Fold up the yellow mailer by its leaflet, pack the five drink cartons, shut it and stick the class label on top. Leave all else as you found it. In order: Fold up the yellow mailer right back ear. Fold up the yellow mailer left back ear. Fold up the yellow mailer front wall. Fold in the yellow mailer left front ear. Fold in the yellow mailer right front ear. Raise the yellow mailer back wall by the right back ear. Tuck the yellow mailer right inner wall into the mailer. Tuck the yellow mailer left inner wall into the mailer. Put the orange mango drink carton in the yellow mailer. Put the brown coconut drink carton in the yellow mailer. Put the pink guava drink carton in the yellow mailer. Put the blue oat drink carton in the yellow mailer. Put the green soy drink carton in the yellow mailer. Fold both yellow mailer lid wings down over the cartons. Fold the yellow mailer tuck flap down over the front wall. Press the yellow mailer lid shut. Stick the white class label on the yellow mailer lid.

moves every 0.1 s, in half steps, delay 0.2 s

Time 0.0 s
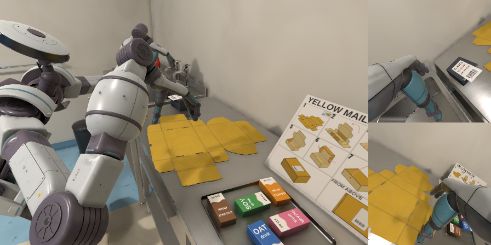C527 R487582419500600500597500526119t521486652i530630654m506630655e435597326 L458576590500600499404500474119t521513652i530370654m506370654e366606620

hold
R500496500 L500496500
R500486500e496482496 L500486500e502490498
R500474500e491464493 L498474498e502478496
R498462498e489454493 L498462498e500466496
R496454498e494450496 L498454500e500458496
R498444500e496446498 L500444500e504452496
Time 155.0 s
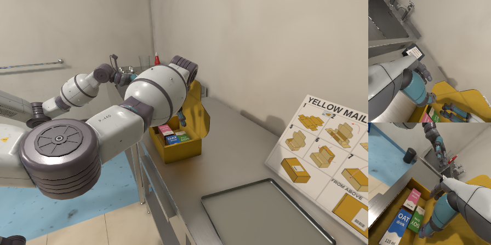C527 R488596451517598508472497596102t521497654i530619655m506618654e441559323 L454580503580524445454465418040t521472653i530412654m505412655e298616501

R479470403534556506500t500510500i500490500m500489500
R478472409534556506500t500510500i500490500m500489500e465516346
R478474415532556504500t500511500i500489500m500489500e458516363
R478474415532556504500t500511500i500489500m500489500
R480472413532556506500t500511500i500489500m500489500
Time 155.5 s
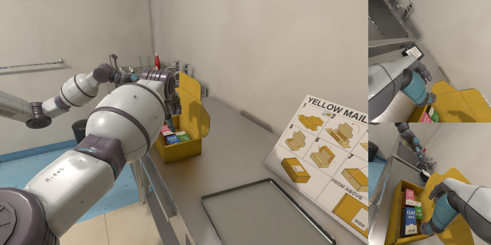C527 R485589429521594525518471594074t521510653i530605654m506603654e434565282 L454580502580524445454466418040t521472653i530412654m505412655e298616501

R486476419535554512500t500510500i500489500m500494500
R495480432535550518500t500509500i500496500m500495500
R509490449536544526500t500502500i500496500m500496500
R522496466538538533500t500502500i500497500m500497500
R530500476539534537500i500499500m500499500
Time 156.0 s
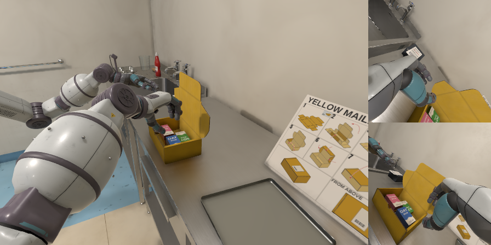C527 R482582409527587541562452562045t521526653i530591654m506591654e421576262 L454580502580524445454466418040t521472653i530412654m505412655e298616501

R533502482541530539500t501510498i500494499m500497499
R533504484541528541500t500501500i500499500m500499500e480538499
R531504484541528541500t500505500i500497500m500498500e480538503
R531502484541530539500t500497501i500502501m500501501e480542507
R529506486541530541500
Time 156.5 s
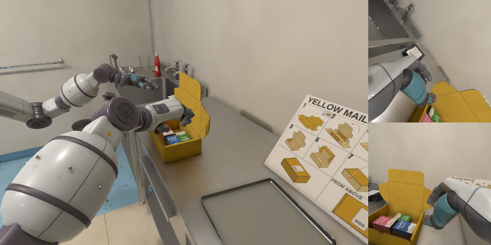C527 R489581404512574566591465523037t522530652i530587654m506587654e416586261 L454580502580524445454466418040t521472653i530412654m505412655e298616501

R529506486541528541500
R529506486541528539500m500501500
R529506488539528539500
R527506488539528541500 L504500500
R527504488541528541500e480548533 L522500496
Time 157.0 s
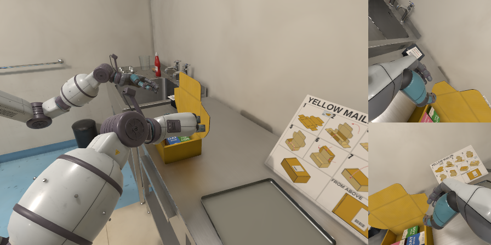C527 R497581401508548587600500490039t522528653i530588655m506588655e410599265 L454580502580524445454466418040t521472653i530412654m505412655e298616501

R525506490539528537500e480546533 L535502492
R516504495524518522500e488530525 L530500492
L512500497
R500498500
R498498500498500500500
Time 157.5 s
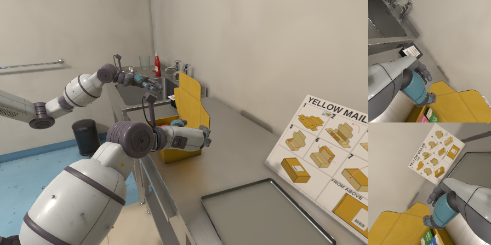C527 R503581399516524596591535476040t522528653i530588655m506588655e406608271 L460580501580524444454465418040t521472653i530412654m505412655e304616500

hold
hold
hold
hold
L500498498
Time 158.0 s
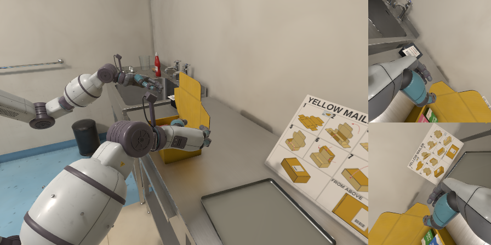C527 R503581399516525596591535476040t522528653i530588655m506588655e406608271 L460580501580524445454466418040t521472653i530412654m505412655e304616500

R498498498
L500500498
hold
hold
hold
R536504526t500503500i500496500m500496500 L543502507t500495500i500502501m500504500
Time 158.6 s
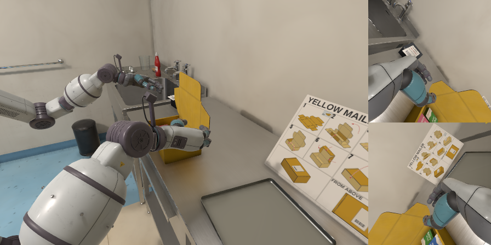C527 R503581399516525596591535476040t522528653i530588655m506588655e406608271 L460580501580524445454466418040t521472653i530412654m505412655e304616500

R570506551t500505500i500495500m500495500 L587506512t500493500i500503501m500505500
R579510569i500495500m500495500 L605510507i500504500m500505500
R563510570t500504500i500494500m500495500e535494578 L594512494t500495500i500506500m500505500
R523502567t499503500i500495500m500495500e523500565 L564504468t500496500i500506500m500505500
R490494559t499503500i500494500m500495500e510508551 L535496451t500496500i500505500m500505500
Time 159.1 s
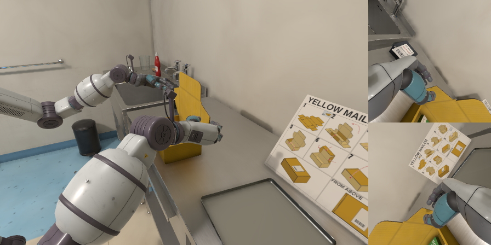C527 R517583412515525596591535476029t522533653i529582655m506583655e414607287 L479582502579524444453465419028t521465653i530416655m505418655e321613496

R482496535t500504500i500494500m500494500e502510532 L513496463t500496500i500506500m500505500
R493496513t500504500i500494500m500498500e501504512 Lt500496500i500506500m500505500
Rt500504500i500494500m500500499e500502502 Lt500496500i500506500m500505500
Rt500504500i500494500 Lt500501500i500506500m500500499
Rt500504500i500494500 Li500506500
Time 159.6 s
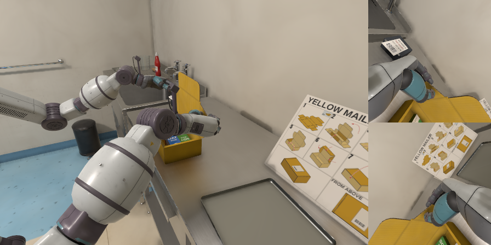C527 R515583420516525596591535476017t521538653i529573655m506578655e415608294 L484581495580524445454466418015t521460654i530425655m505424655e326614492

Rt500504500i500494500 Li500506500
Rt500504500i500495499 Li500507500
Rt499500500i500498499 Lt500496499i500502499m500501500
Rt500503499i500497499m500499500 Lt501492498i500503498m500502500
Rt501507498i500495499m500498500 Lt501489497i500503497m500503499
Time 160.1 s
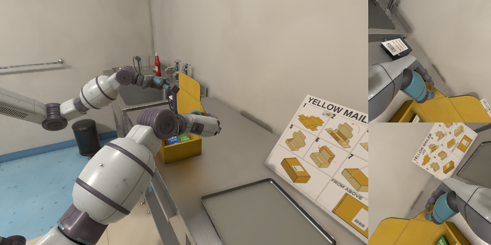C527 R515583420516525596591535476010t521542654i529566655m506578654e415608294 L484581495580524445454465418012t521461653i530434655m505423654e326614492

Rt501510497i500494498m500497499
Rm500498499 Li500502499m501504499
Ri500494498m500498500 Lt501494499
Rt501508498m500498500
L500500500
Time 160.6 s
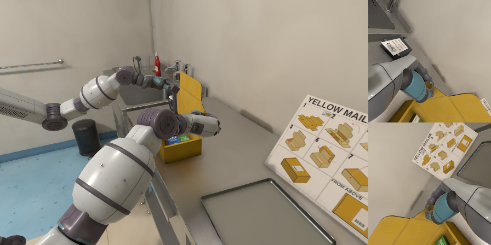C527 R515583420516525596591535476005t521545652i530564654m506576654e415608294 L484581495580524444453466418006t521456652i530435653m506425654e326614492

R500500500 Li499503499m500504498
Rt501508498m500498499 Lt501494498
R498500500500504500500 L498500498500498502500
R486500501494514496500 L491500491506486504500
R474498500488526495500 L483498483512474505500
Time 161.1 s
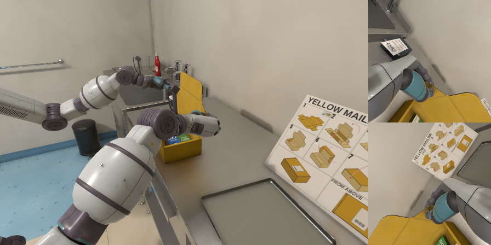C527 R515583420518525595590535474005t521545653i530564654m506576654e415609294 L484581495580525446455466417005t521456652i529436653m506425654e326614492

R466498500486534495500 L476498476514468505500e504526468
R464498506486536495500 L478498467514466505500e511526461
R461498513485536493500 L481496461515466507500e523524454
R457498521485534493500 L485496455515466507500e531522450
R456500527486532495500i499492498m500496499 L488498447512468505500t500498500i500504499m500505498e533518450
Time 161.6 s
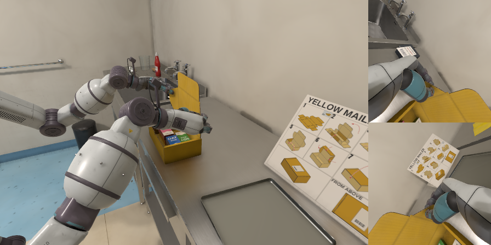C527 R508582419544533584581526447003t521547652i530565655m506577654e411615304 L478581490590534472480475405003t522453651i529435653m506424654e328621483

R454502533488528497500e499508566 L490500443510472503500i500505498
R452508531490520497500t501503499i499490496m500499500e493510551 L486508443510480503500i500506498m500502499
R452518523494514494500i500491496e486516533 L482516447508486501500t500498500m500500501
R453528511499508492500t502506498e474526506 L475526460506492494500t500497499i500506498
R456534501503504488500e467532482 L470532468507498487500
